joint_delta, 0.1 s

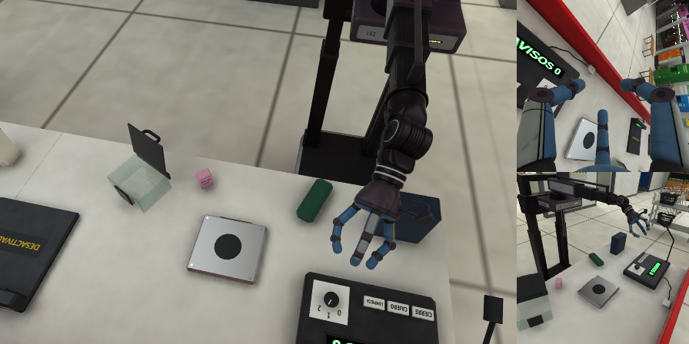R joints 2 133 118 -20 -34 84, 943 -83 327, 82 -23 -52, 2 -90 43, 60, tips 0 -38 147, 33 19 146, -33 19 146. Torso joints 875. Camera 1215 -217 952, -56 -12 -82, -21 98 0

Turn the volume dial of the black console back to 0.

R500500500501499499501t500500500i500500500m500500500 T472
